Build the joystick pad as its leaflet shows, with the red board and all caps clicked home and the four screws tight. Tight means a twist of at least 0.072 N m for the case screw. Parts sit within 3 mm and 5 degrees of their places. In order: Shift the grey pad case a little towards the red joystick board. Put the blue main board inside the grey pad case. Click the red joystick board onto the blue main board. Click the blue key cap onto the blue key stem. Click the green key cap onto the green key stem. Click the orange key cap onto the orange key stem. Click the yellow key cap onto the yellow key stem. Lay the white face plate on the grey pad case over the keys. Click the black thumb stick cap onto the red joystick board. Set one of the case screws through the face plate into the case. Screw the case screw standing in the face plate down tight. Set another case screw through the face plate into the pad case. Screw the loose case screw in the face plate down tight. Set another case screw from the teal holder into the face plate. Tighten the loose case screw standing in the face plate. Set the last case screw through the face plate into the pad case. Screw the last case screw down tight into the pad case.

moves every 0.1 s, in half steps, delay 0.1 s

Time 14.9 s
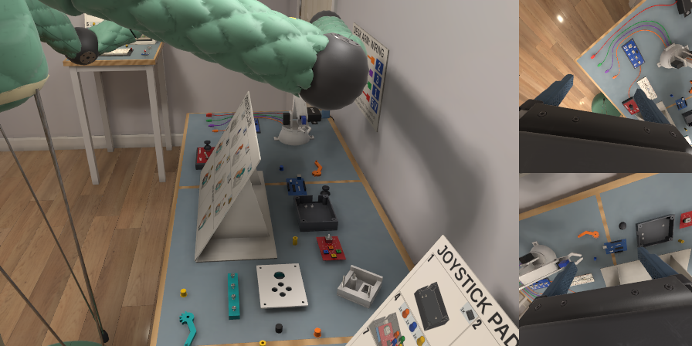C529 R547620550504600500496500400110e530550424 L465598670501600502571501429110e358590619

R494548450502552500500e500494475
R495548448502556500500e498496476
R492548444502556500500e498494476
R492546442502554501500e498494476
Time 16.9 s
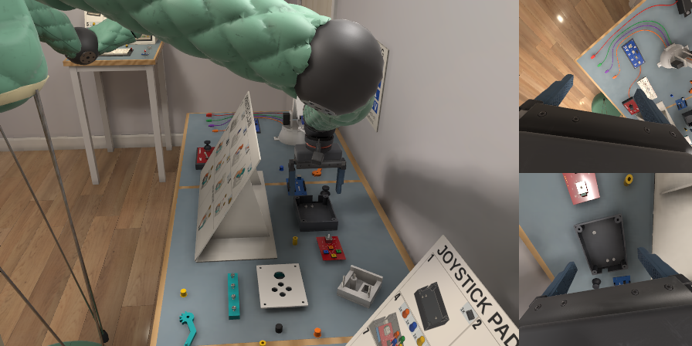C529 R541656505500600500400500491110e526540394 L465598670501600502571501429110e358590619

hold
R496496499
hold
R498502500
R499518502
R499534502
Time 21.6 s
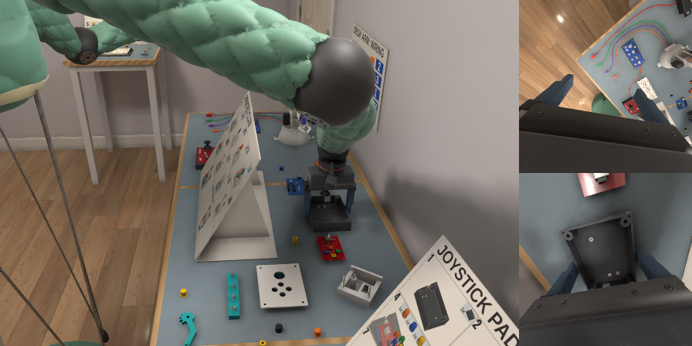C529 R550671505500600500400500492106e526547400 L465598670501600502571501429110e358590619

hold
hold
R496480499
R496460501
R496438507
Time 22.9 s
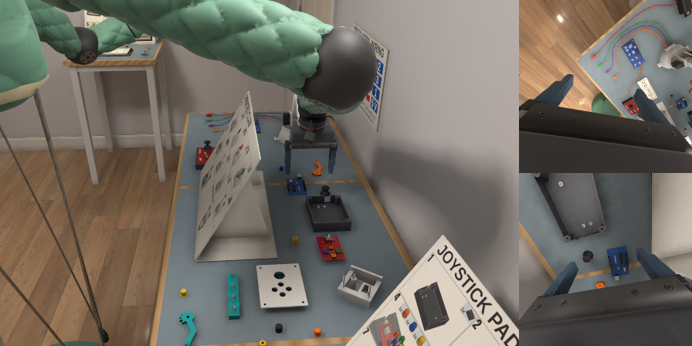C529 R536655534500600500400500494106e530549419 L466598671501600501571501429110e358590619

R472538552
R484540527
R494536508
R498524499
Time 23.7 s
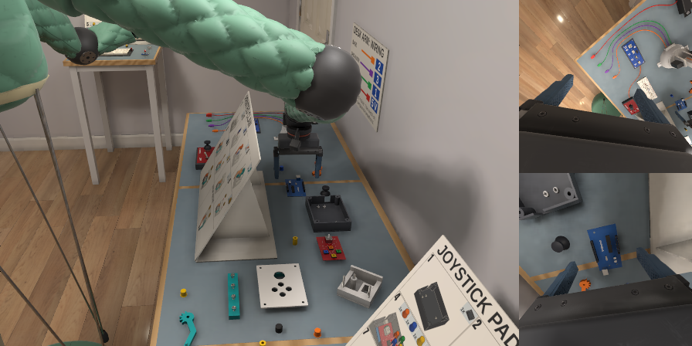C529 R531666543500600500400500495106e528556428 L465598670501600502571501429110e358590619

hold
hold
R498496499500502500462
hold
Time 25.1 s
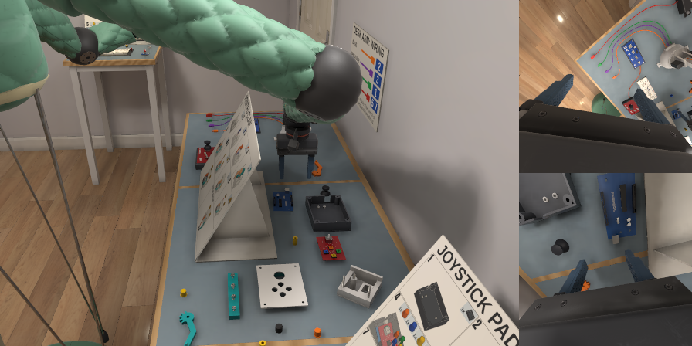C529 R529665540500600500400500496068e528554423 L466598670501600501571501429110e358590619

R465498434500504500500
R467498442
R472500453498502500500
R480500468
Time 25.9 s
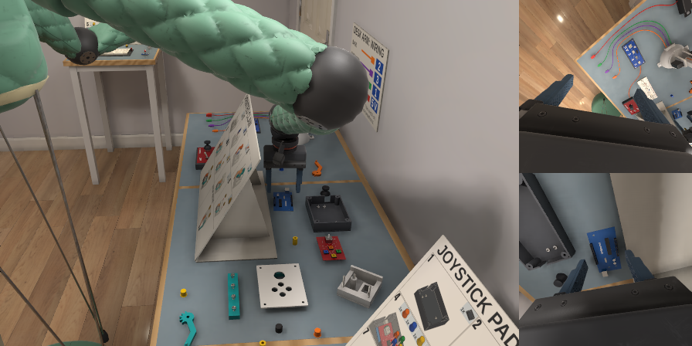C529 R521666523500600500400500500068e527553410 L466598670501600501571501429110e358590619

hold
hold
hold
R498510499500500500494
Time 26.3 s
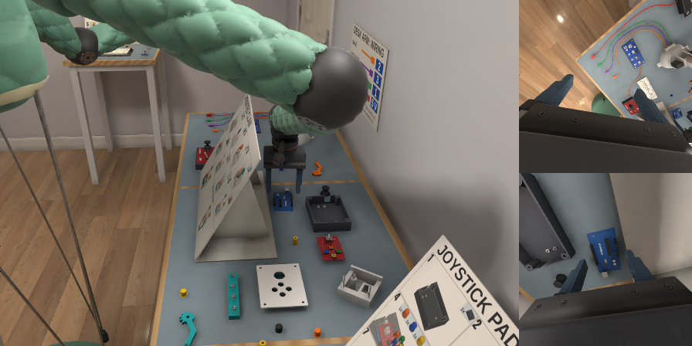C529 R521666523500600500400500500068e527552410 L465598670501600502571501429110e358590619

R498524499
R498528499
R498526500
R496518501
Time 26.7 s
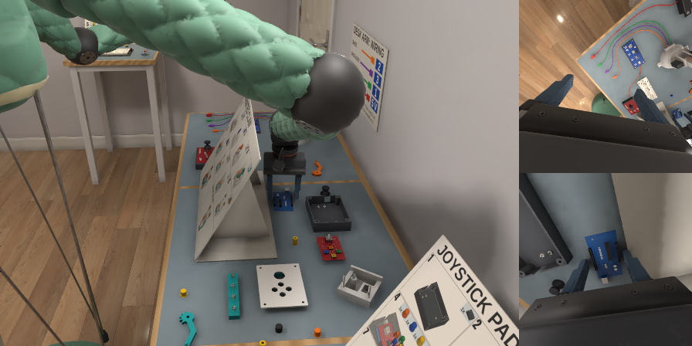C529 R521673523500600500400500500062e526556412 L466598670501600502571501429110e358590619

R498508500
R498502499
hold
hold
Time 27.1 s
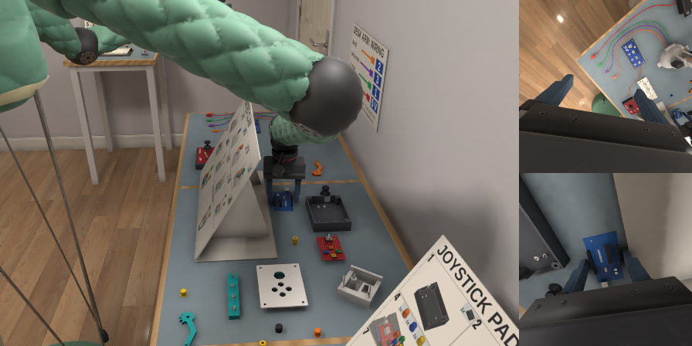C529 R521674523500600500400500500062e526556412 L465598670501600502571501429110e358590619

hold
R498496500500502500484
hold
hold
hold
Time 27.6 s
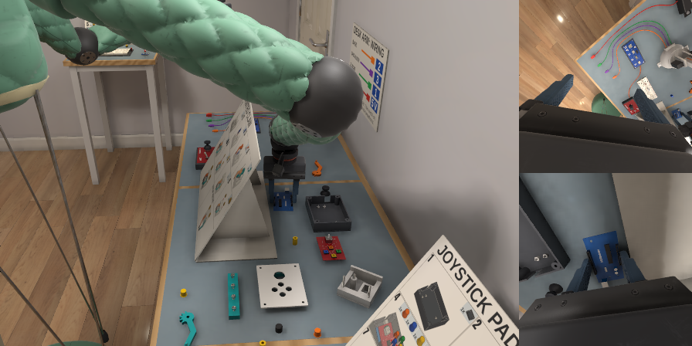C529 R521674523500600500400500501051e526556412 L465598670501600502571501429110e358590619

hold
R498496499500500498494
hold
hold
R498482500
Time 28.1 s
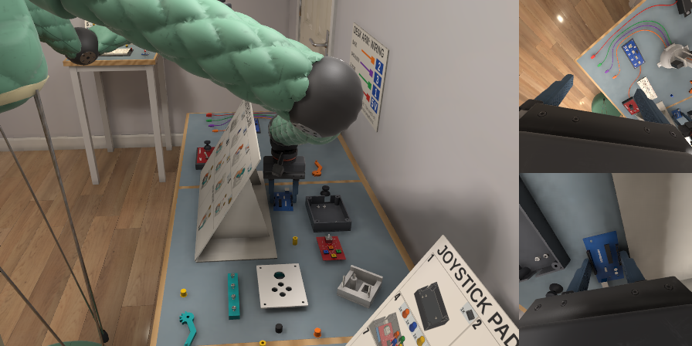C529 R521674523500600500400500501051e526556412 L465598670501600502571501429110e358590619

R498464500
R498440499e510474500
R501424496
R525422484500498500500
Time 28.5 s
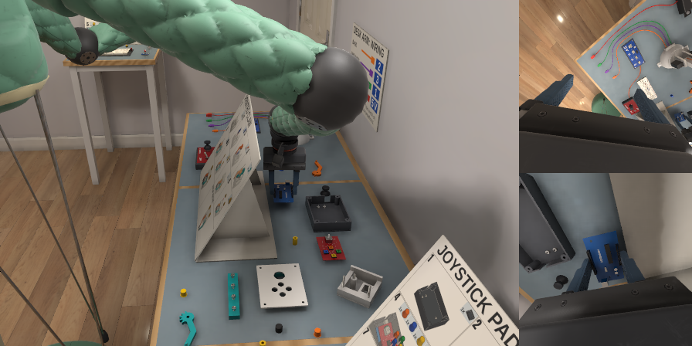C529 R521662522501600500400501501051e527550409 L466598670501600502571501429110e358590619

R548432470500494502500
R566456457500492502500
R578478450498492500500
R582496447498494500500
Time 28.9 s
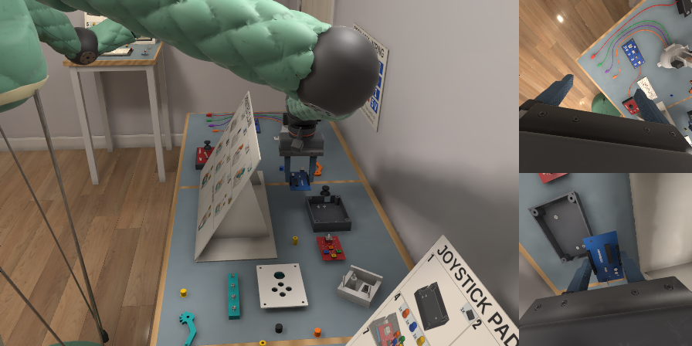C529 R538653512500600500400500495051e527542399 L465598670501600502571501429110e358590619

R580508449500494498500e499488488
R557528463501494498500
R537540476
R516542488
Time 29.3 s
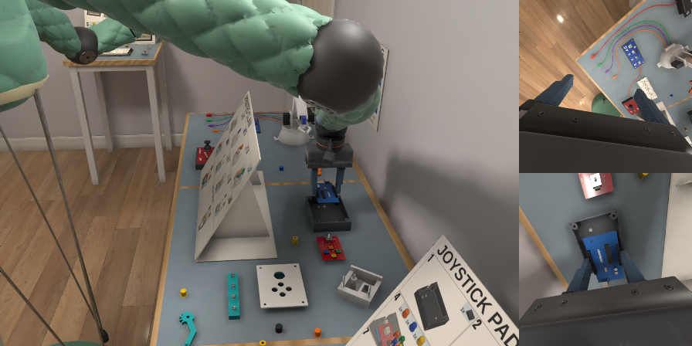C529 R550660505500600500400500492051e527541396 L465598670501600502571501430110e358590619

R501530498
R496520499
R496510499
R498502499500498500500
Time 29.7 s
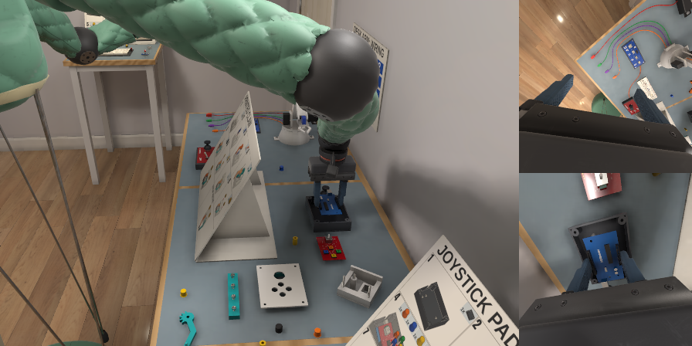C529 R550665505500600500400500492051e526544398 L465598670501600502571501429110e358590619

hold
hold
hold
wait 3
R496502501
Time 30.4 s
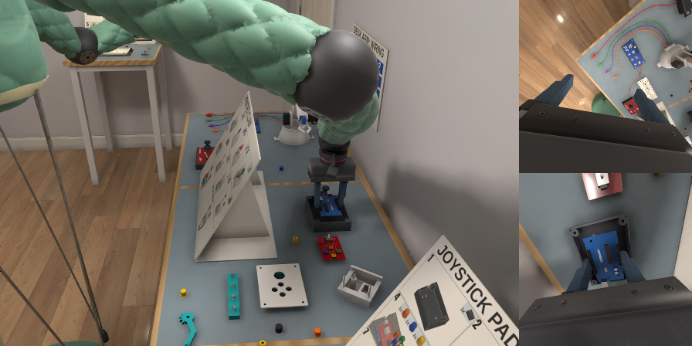C529 R550665505500600500400500491051e526544398 L465598670501600502571501429110e358590619

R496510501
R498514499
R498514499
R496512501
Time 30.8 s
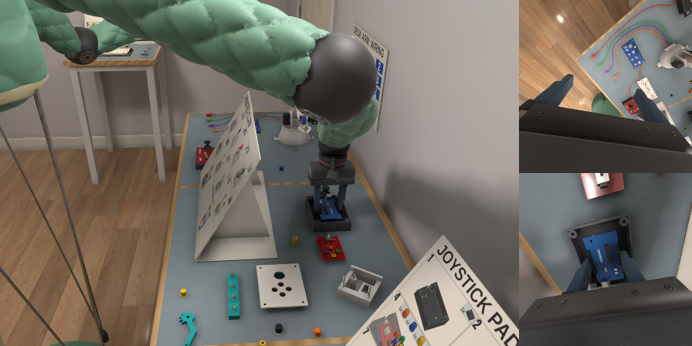C529 R550668505500600500400500491051e526546399 L465598670501600502571501429110e358590619

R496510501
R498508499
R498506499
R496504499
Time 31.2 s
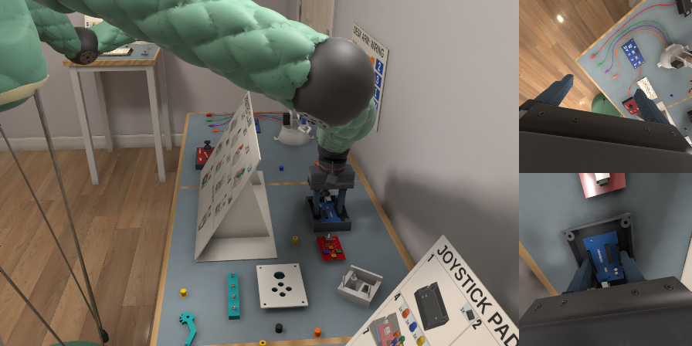C529 R550671505500600500400500491051e526547400 L465598670501600502571501429110e358590619

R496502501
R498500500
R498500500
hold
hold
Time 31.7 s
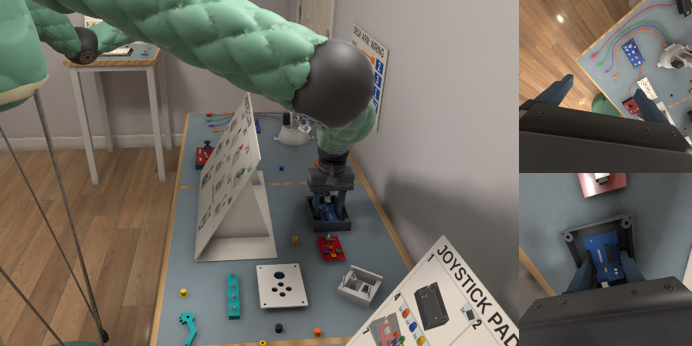C529 R550672505500600500400500491051e526547400 L465598670501600502571501429110e358590619

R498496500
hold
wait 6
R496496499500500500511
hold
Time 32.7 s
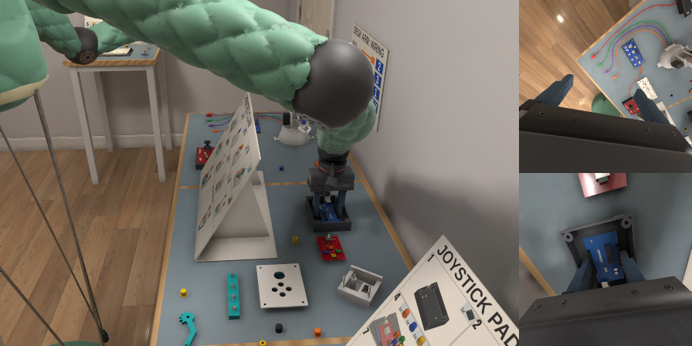C529 R550672505500600500400500491055e526547400 L465598670501600502571501429110e358590619

R498496500
hold
hold
hold
R498484499
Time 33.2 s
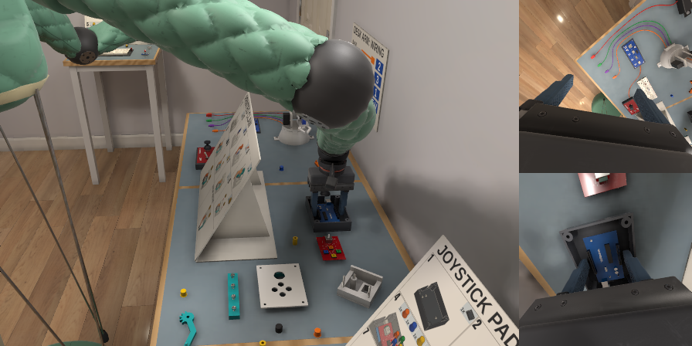C529 R550672505500600500400500491062e526548400 L465598670501600502571501429110e358590619

R498468499
R497446497
R495430489
R495432462
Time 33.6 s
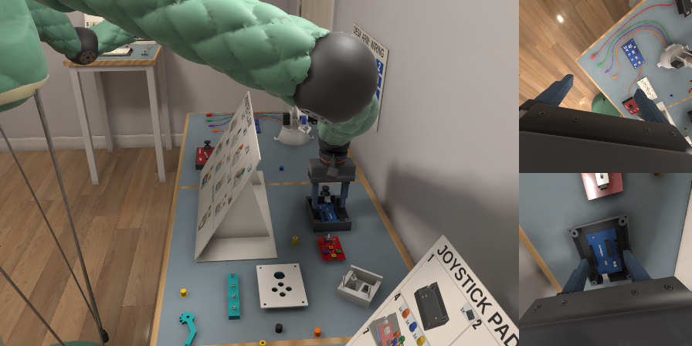C529 R549660503500600500400500491062e526543396 L466598670501600501571501429110e358590619

R494442435
R493462415
R492484407
R492498403
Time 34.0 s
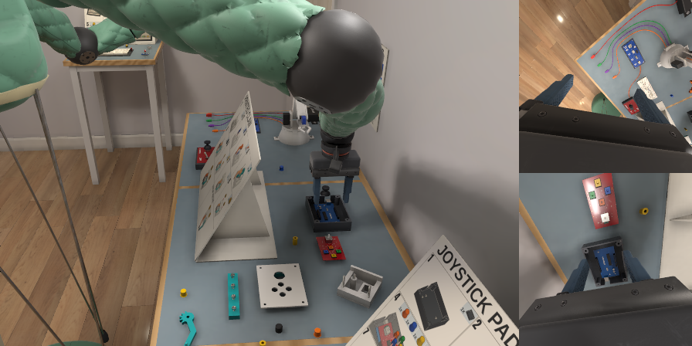C529 R548654486500600500400500491062e522534380 L465598670501600502571501429110e358590619

R492506411
R494520425
R496530450 L496498501
R496532474
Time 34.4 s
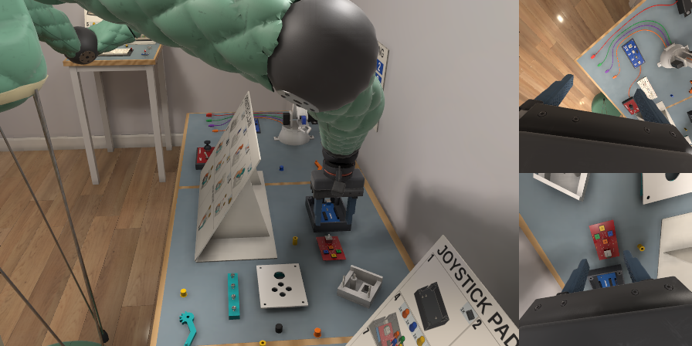C529 R548659470500600500400500491062e518530370 L465598670501600502571501430110e358590619

R496528493
R496518499e510514524
R496508501
R498500500
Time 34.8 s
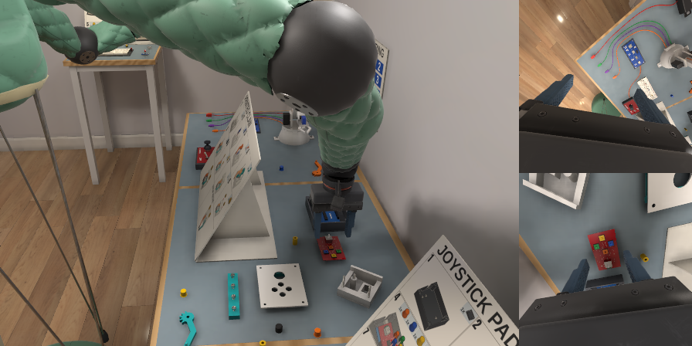C529 R548663469500600500400500491062e518531372 L466598670501600501571501429110e358590619

hold
hold
hold
R498508499500500500505
R497520497
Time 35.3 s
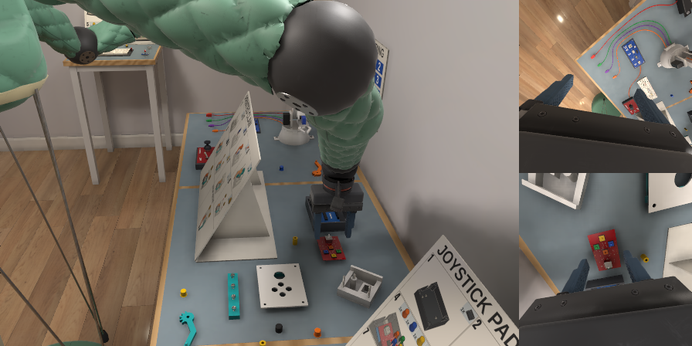C529 R548664469500600500400500491064e519532372 L465598670501600502571501429110e358590619

R497528497
R496532499
R496530499
R498522499
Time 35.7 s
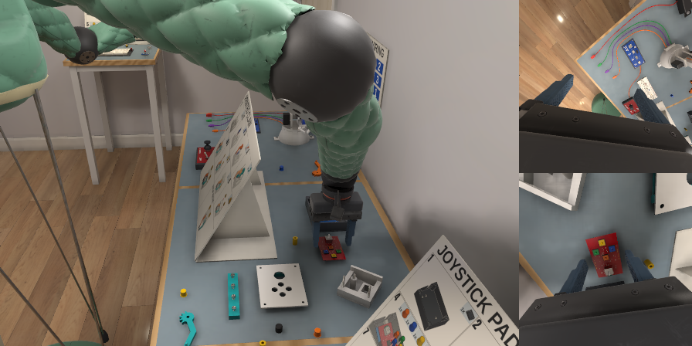C529 R547672469500600500400500491067e519535375 L465598670501600502571501429110e358590619

R498512499
R498506500
hold
hold
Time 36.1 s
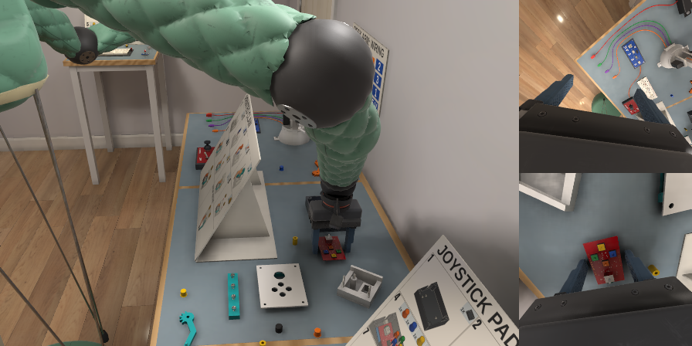C529 R548674469500600500400500491067e519537376 L465598670501600502571501429110e358590619

hold
R496496499500500498476
hold
hold
R498496500
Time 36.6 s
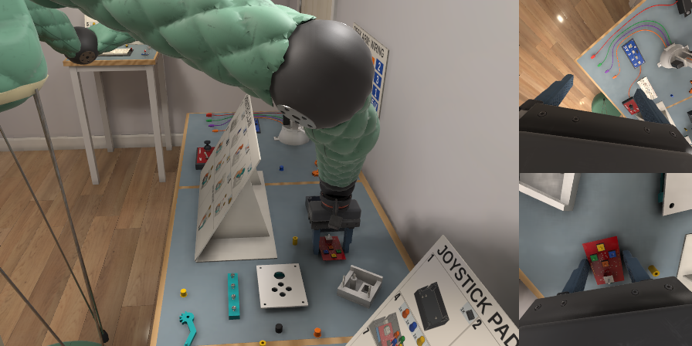C529 R547674469500600500400500491053e519537376 L465598670501600502571501429110e358590619

hold
hold
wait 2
R498482499
R498462500
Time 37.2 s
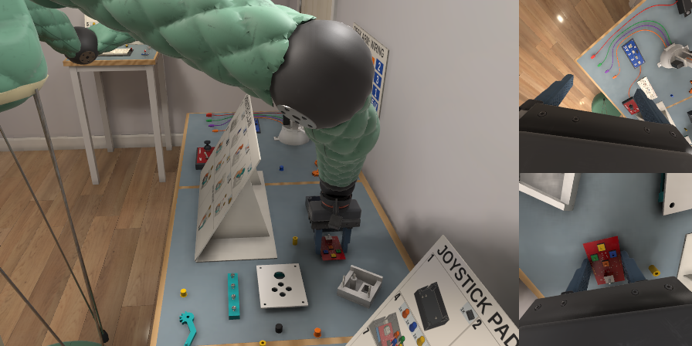C529 R547673469500600500400500491053e519536375 L465598670501600502571501429110e358590619

R498438500
R496420507
R498422535
R501436564
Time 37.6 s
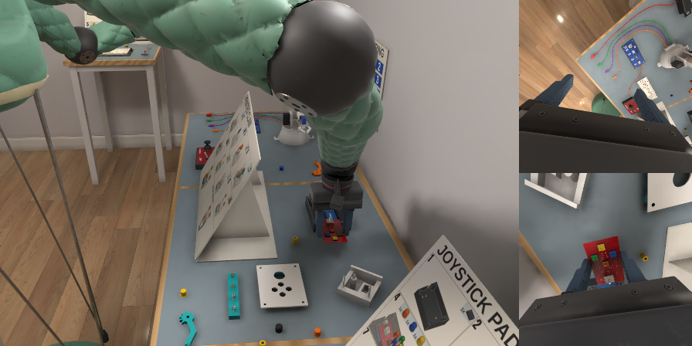C529 R548658472501600500400501491053e518530371 L465598670501600502571501430110e358590619

R503460586e527522561
R506480598e532532581
R507496601
R503508596
